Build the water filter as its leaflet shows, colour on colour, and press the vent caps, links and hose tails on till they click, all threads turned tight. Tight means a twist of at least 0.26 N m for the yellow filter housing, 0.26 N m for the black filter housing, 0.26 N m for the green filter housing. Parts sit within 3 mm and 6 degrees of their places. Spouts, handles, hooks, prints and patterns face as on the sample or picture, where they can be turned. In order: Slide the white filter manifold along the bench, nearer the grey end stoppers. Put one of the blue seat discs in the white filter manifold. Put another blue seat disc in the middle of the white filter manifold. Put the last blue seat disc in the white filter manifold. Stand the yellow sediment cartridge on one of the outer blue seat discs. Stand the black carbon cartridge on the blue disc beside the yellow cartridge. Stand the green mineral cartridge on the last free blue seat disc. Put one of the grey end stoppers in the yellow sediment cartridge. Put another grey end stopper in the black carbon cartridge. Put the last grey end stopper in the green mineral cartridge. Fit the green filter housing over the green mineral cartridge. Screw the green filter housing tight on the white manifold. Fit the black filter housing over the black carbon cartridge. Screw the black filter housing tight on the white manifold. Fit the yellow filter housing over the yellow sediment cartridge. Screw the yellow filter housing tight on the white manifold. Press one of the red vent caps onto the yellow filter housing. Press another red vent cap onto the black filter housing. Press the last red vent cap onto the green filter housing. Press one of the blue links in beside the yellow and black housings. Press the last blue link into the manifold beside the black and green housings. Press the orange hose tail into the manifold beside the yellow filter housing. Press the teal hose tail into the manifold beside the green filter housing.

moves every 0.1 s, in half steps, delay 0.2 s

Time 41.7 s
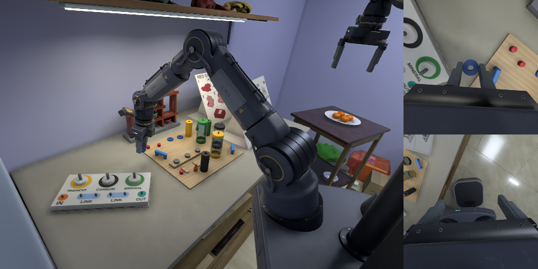C529 R632531438500600500599500487110e661488367 L441628430487599504528499596033e501519397

L398488417
L398490417
L401496420
L410502426
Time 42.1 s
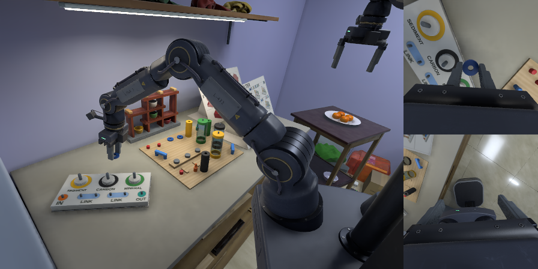C529 R632531438500600500599500487110e661488367 L419625413487599504528500596033e491524388

L427508439
L443512452
L459518465
L478520481
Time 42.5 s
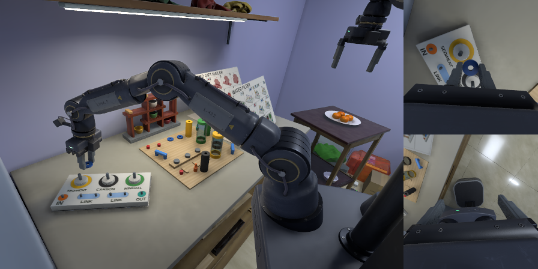C529 R632531438500600500599500487110e661488367 L402627399487599504528500596033e481536381

L492516491
L499506496
hold
hold
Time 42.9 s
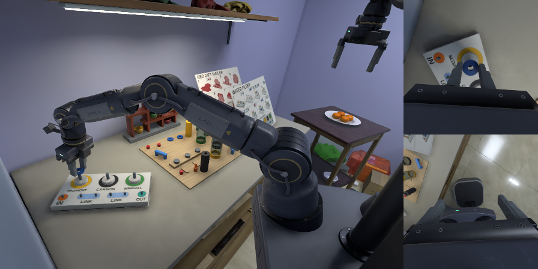C529 R632531438500600500599500487110e661489367 L397631395486599504528500596033e477544378

L501502497
L499506496499498498500
L499510496
L501514497
L503518498
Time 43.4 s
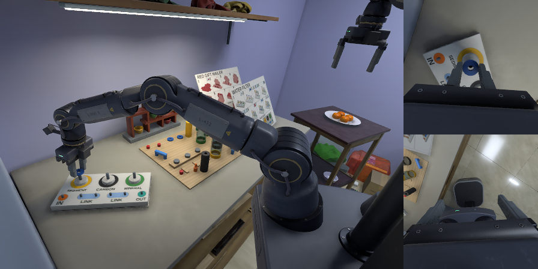C529 R632531438500600500599500487110e661489367 L397631395487599504527500596033e476546378

L503520498
L502520499
L502520499
L502516499
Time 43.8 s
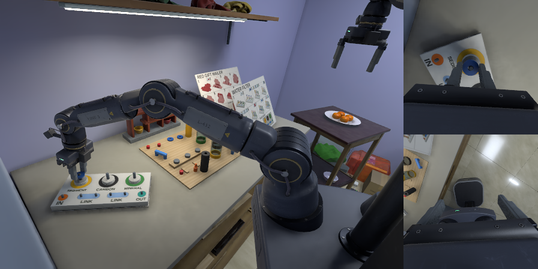C529 R632531438500600500599500487110e661488367 L397635395487599503527500596033e476548378

L501508497
L502502496
hold
hold
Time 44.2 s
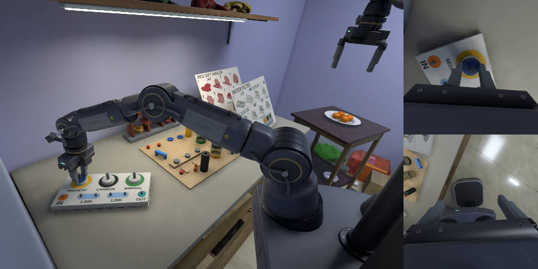C529 R632531438500600500599500487110e661488367 L396639395487599503527500596033e475551378

hold
L502498499500500500524
hold
hold
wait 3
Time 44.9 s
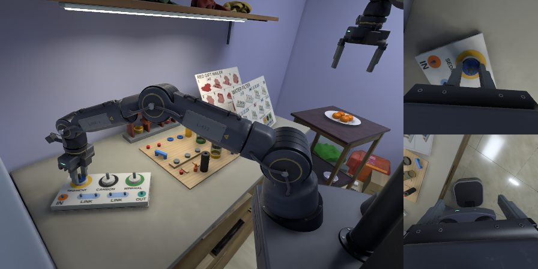C529 R632531438500600500599500487110e661488367 L397639395487599503527500596036e475551378

hold
hold
L503488498
L504472499
L510454508
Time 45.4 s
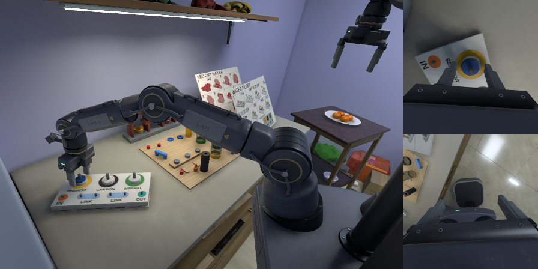C529 R632531438500600500599500487110e661488367 L397639395487599503527500596057e475551378

L519444521
L534444540
L549452561
L564468580
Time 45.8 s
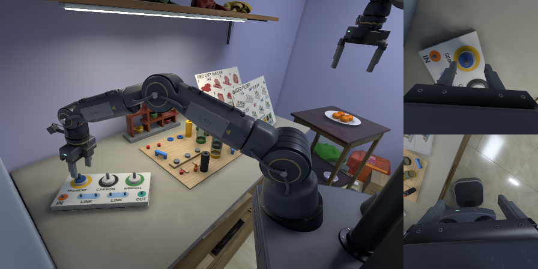C529 R632531438500600500599500487110e661488367 L400629400487599503527500596057e479541381

L576482593
L578494597
L582502602
L582510602
